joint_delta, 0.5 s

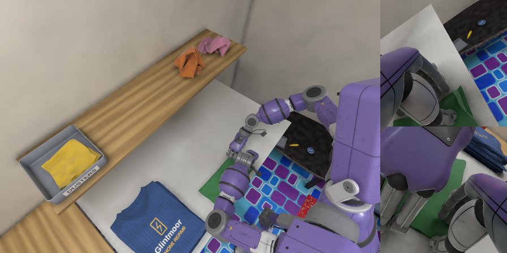R joints 101 52 -114 94 129 -35 -76, 426 -148 805, -5 7 -100, 5 100 7, 29, tips 15 25 124, 21 68 125, 4 68 125, -13 69 122. L joints 69 13 -80 98 56 -59 -10, 336 -146 804, -5 2 -100, -4 100 2, 28, tips 15 -25 124, 21 -69 125, 4 -69 125, -12 -69 122. Torso joints 449. Base. Camera 304 392 1826, 36 -42 -83, -76 -65 0

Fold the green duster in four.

R493498503494501500495501t500500500i500500500m500501500r500499500 L496500498496497505498499t500501500i500500500m500500501r500501500
